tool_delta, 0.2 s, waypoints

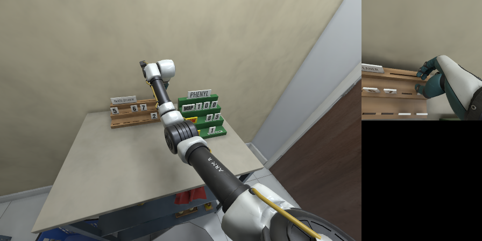R -134 361 660, -34 94 1, 3 0 100, 18, tips 15 30 124, 24 63 126, 6 63 126, -10 40 66, -21 39 60. Base. Head -28 35. Camera 513, 3 65 76, 100 -5 0

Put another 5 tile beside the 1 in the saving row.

R500500500500500500499t501500499i500500500m500500500r500500500l500500500 B500500560
